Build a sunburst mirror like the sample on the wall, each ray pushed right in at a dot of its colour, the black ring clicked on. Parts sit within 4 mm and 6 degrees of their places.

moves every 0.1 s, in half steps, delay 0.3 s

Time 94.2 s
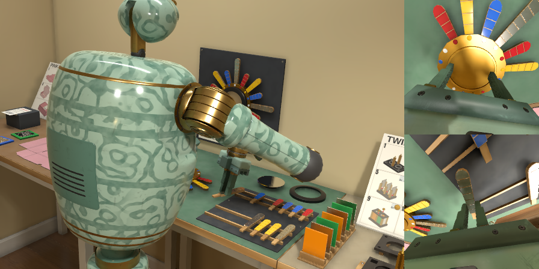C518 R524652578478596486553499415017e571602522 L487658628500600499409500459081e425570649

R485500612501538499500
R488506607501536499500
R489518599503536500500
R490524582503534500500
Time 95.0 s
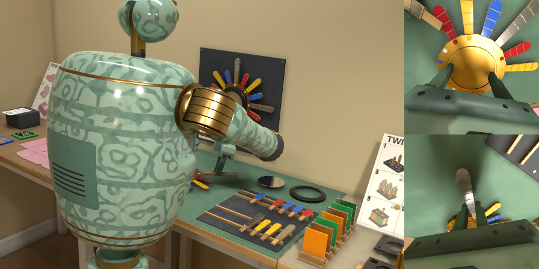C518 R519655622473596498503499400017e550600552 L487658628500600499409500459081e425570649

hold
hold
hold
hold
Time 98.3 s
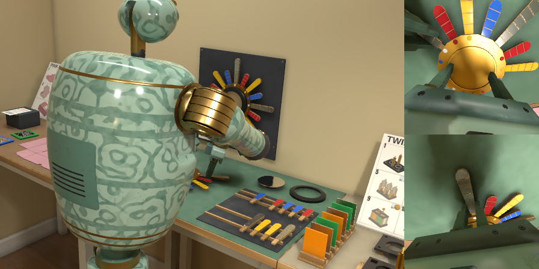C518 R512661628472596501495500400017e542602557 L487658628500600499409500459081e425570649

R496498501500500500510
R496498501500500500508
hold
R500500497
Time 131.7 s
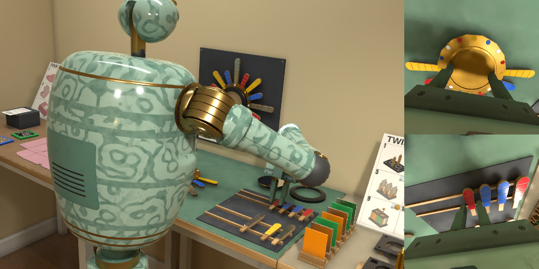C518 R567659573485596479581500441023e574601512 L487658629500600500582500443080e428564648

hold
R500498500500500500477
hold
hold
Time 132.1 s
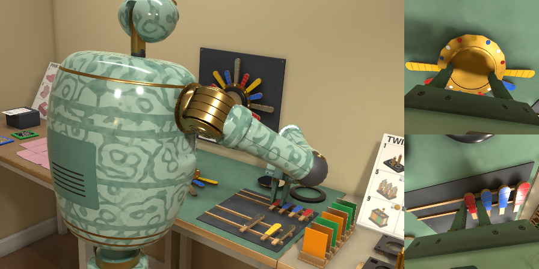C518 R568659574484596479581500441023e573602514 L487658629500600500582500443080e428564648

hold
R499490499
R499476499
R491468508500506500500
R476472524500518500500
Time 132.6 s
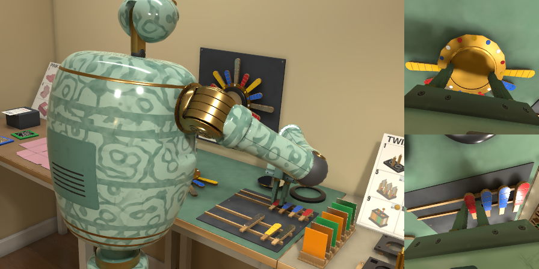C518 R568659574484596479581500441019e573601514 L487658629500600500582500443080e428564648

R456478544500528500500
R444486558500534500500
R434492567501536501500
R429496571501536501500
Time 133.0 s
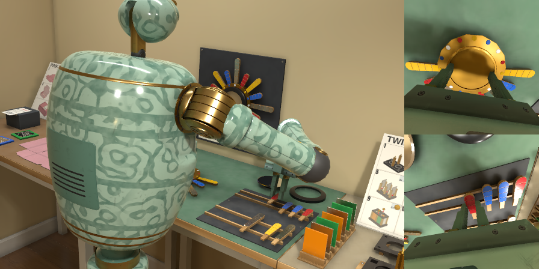C518 R566654577483597480577500436019e574599515 L487658629500600500582500443080e428564648

R428498572501536501500
R428498575501536499500
R428498575501536499500
R429498574500536500500e454508560
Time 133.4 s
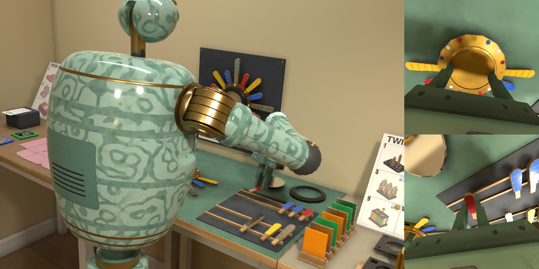C518 R553652590479596484559500419019e571598527 L487658629500600500582500443080e428564648

R429498574501536501500
R429500574503536500500
R434506573501536499500
R438516566501536499500
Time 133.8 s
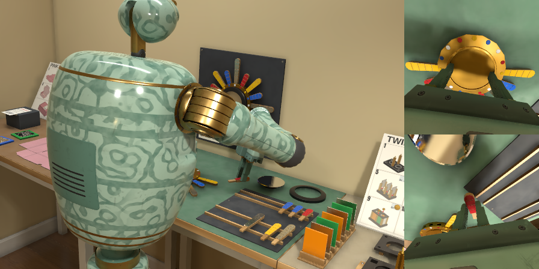C518 R538652606476597490535499407019e562599540 L487658629500600500582500443080e428564648

R449524554501534499500
R462526542503530500500
R477520526501520501500
R490508509500510500500
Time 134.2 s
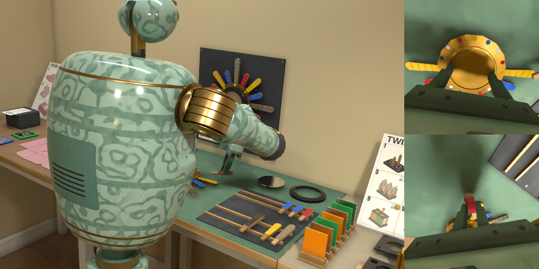C518 R524654622474597497510499401019e551599552 L487658629500600500582500443080e428564648

hold
hold
hold
R500500500
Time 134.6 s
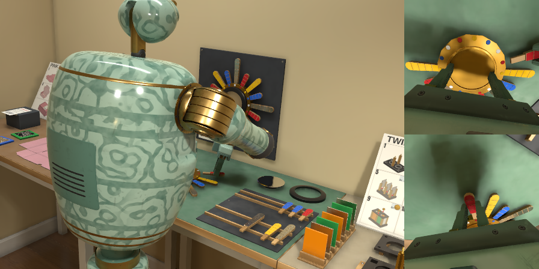C518 R519658628474597501494499400019e545600556 L487658629500600500582500443080e428564648

hold
hold
hold
hold
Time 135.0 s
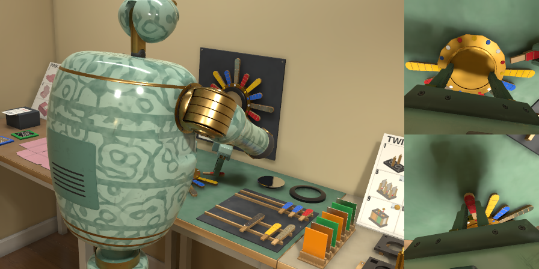C518 R519658628474597501494499400019e545600556 L487658629500600500582500443080e428564648

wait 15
R496508498501500501500
R496518498
R493516498
R492506500
R489500499
R486498499
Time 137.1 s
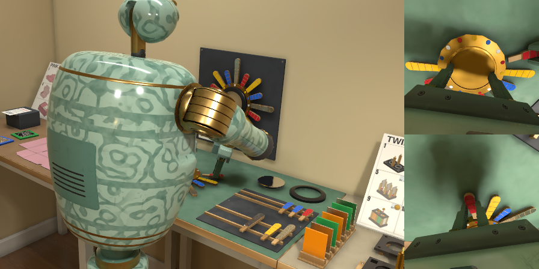C518 R519661628474596501494500400019e545601556 L487658629500600500582500443080e428564648

R479498500
R472500501
R472500501
R476498500
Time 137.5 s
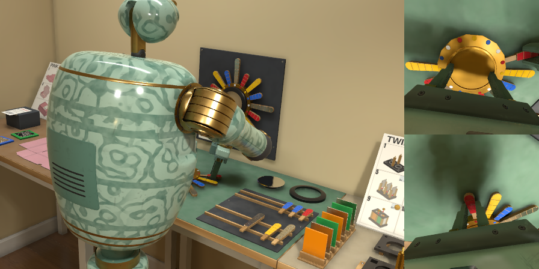C518 R516661628474597502494500400019e544602556 L487658629500600500582500443080e428564648

R483498499
R489498499
hold
R497498500500500500510
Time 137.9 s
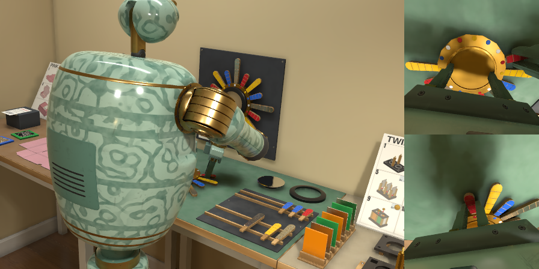C518 R511661628474597501494500400019e541602557 L487658629500600500582500443080e428564648

R497498500500500500505
R499496499
R501484499
R503470495500498500500
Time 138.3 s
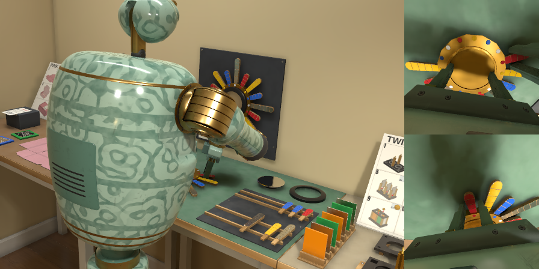C518 R510661628474597501494500400029e541602557 L487658629500600500582500443080e428564648

R511464474500490500500
R517466447501480501500
R527476422500472500500 L499500499500506500500
R532486404500470500500 L500500500500508500500
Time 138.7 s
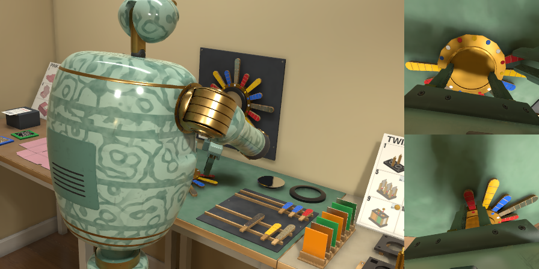C518 R510657627474597501495500400024e542601557 L487658629500600500582500442080e428564648

R534494391500468500500 L500500500500512500500
R536498384499466501500 L500500500500514500500
R539500385497466500500 L500500500500514500500
R539502385497466500500 L500500500500514500500
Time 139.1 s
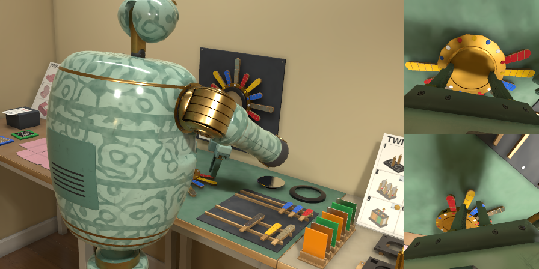C518 R516652611474597498515501401024e554602547 L487658628500600500580500440080e428564648

R538502386497468500500 L500500500500514500500
R538502383497468500500 L500500500500514500500
R538500383499466499500 L499500499500514500500
R538500383497466500500 L499500499500514500500
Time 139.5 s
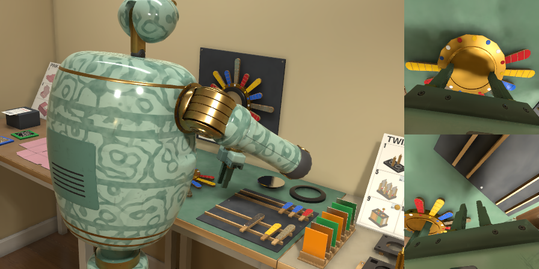C518 R523652587476597492537501407024e567603529 L487658629500600500574500433080e428565648

R539500385497466500500 L500500500500514500500
R539502387499468501500 L500500500500514500500
R536506393500468500500e507482397 L500500500500514500500
R532508404499468499500 L500500497500514500500
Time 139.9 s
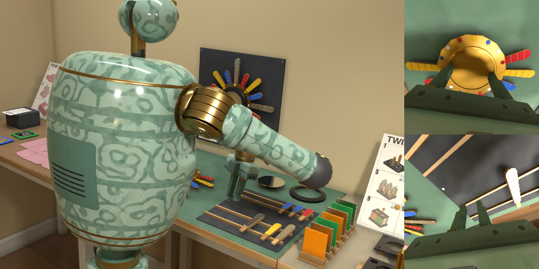C518 R531652563479597486558501418024e575601509 L487658628500600500568500427080e428565648

R525510426497472500500 L500500500500514500500
R520510447497476500500 L500500500500514500500
R510506472 L500500500500512500500
L499500499500512500500
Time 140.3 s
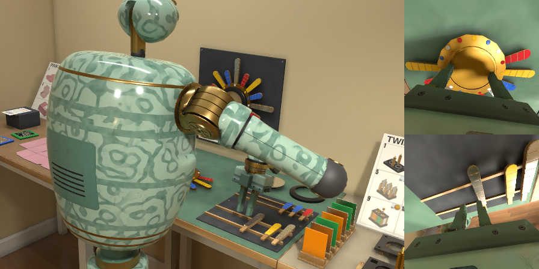C518 R538653542483597482575501433024e577597488 L487658628500600500561500421080e427565648

R499498499500498500500 L499500499500510500500
L499500499500510500500
R499500499500500500500
hold
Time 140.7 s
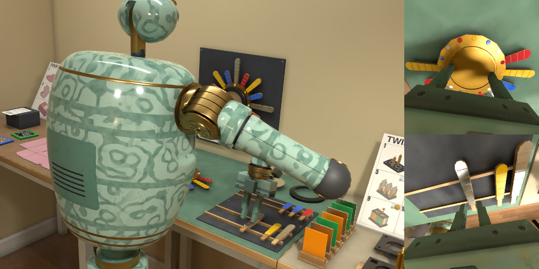C518 R540654537484597480580501440024e576594482 L487658628500600500555500416080e427566648

hold
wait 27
R501508499
R500518497500498500500
R500522500
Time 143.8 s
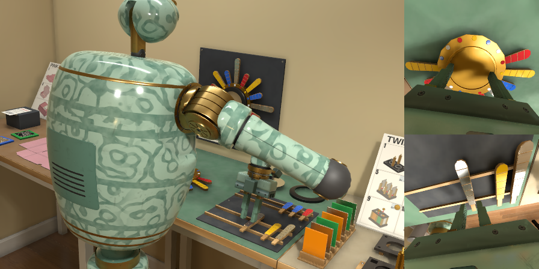C518 R540654537484597480580501440024e576594482 L487658628500600500553500415080e427566648

R503518503
R505510509
R508506512
hold
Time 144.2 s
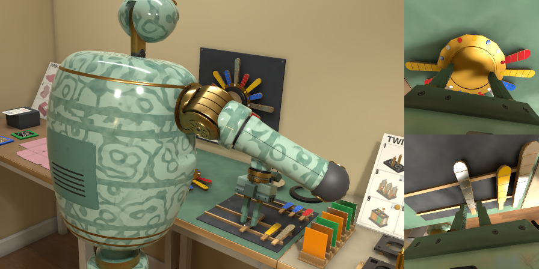C518 R540658537484597479580501441024e576596482 L487658628500600500553500415080e427566648

R503500503
hold
R500498500500500500476
hold
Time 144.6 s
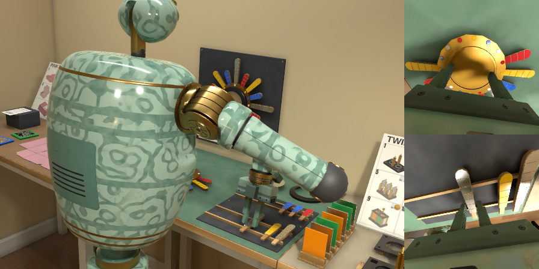C518 R541659539484597479580501441024e575597483 L487658628500600500553500415080e427566648

hold
hold
R499492499
R499476499
R495468512499506499500
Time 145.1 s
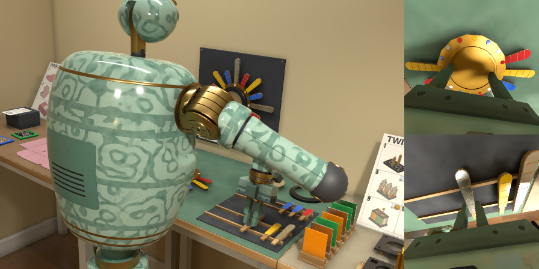C518 R541659539484597479580501441017e575597483 L487658628500600500553500415080e427566648

R489472536499516499500
R482480564500524500500
R477486585501530501500
R472492598501532501500
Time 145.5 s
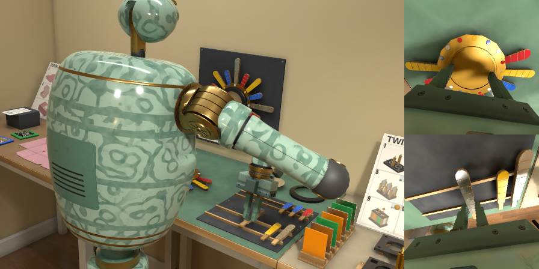C518 R541655541484597480579500438017e576595484 L487658628500600500553500415080e427566648

R470496605500532500500
R470498607500532500500
R470498607503534500500
R470498610503534500500
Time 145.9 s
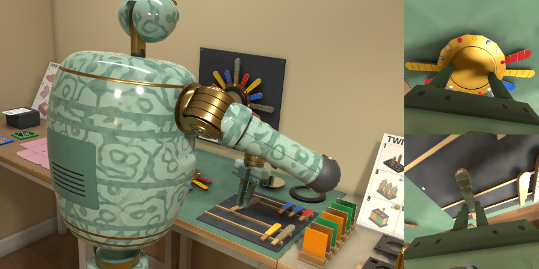C518 R536652559480596483564500423017e576599499 L487658628500600500553500415080e427566648

R470498610503534500500e463512587
R468500609501532499500e457510584
R470500607501534499500e453506582
R471500609503534500500
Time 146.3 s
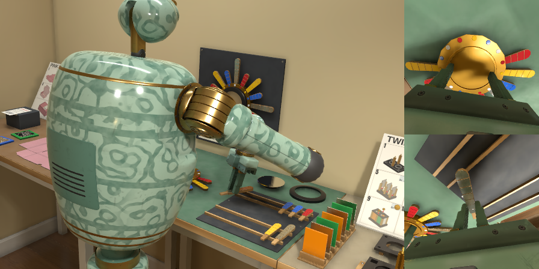C518 R530652582476596488544499410017e572601519 L487658628500600500553500415080e427566648

R471498609503532500500
R472506603503532500500
R475516598501532499500
R478526581501532499500
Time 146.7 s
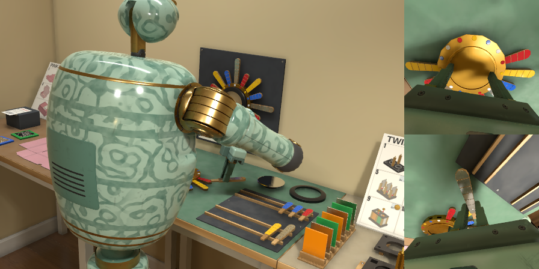C518 R525652605474596494521499402017e562602537 L487658628500600500553500415080e427566648

R485526561501528499500
R492520536504520499500
R498510515
hold
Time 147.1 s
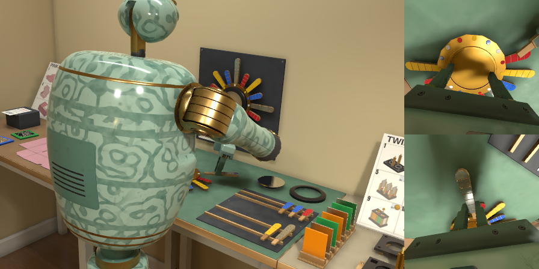C518 R520656624474597499499498400017e550600552 L487658628500600500553500415080e427566648

R500500500500500500500
hold
hold
hold
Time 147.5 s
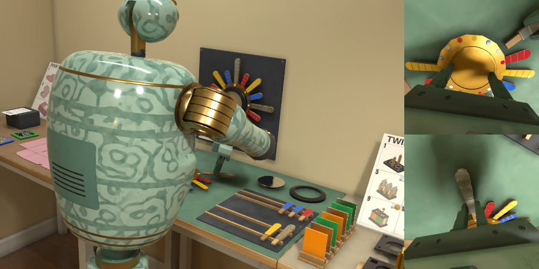C518 R519658627474597502493500400017e546601555 L487658628500600500553500415080e427566648

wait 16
R497508500
R494518500
R492516500
R490506501
